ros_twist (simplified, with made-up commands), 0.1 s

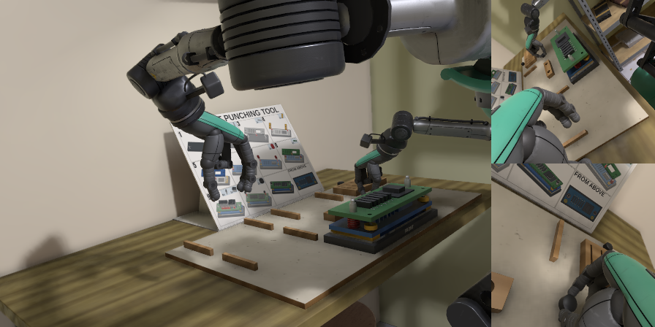R 520 -281 833, 3 0 -100, 96 -26 3, 8, tips 15 31 124, 15 64 125, 6 44 65, -10 41 58, -21 40 53. L 407 313 1001, -1 0 -100, 0 100 0, 48, tips 15 -15 124, 23 -78 125, 7 -78 126, -10 -40 66, -21 -39 59. Base. Camera -152 800 1178, 71 -67 -18, -70 -71 -9

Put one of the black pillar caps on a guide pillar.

right_twist: {linear: {x: -0.038, y: 0.085, z: 0.148}, angular: {x: 0.00, y: 0.00, z: 0.17}}
right_gripper: {position: 0.000}
right_thumb: {thumb_x: 0.000, thumb_y: 0.000, thumb_z: 0.000}
right_index: {index_x: 0.000, index_y: 0.000, index_z: 0.000}
right_middle: {middle_x: 0.000, middle_y: 0.000, middle_z: 0.000}
right_ring: {ring_x: 0.000, ring_y: 0.000, ring_z: 0.000}
right_little: {little_x: 0.000, little_y: 0.000, little_z: 0.000}
left_twist: {linear: {x: 0.000, y: 0.000, z: 0.000}, angular: {x: 0.00, y: 0.00, z: 0.00}}
left_gripper: {position: 0.048}
left_thumb: {thumb_x: 0.000, thumb_y: 0.000, thumb_z: 0.000}
left_index: {index_x: 0.000, index_y: 0.000, index_z: 0.000}
left_middle: {middle_x: 0.000, middle_y: 0.000, middle_z: 0.000}
left_ring: {ring_x: 0.000, ring_y: 0.000, ring_z: 0.000}
left_little: {little_x: 0.000, little_y: 0.000, little_z: 0.000}
cmd_vel: {linear: {x: 0.000, y: 0.000}, angular: {z: 0.00}}
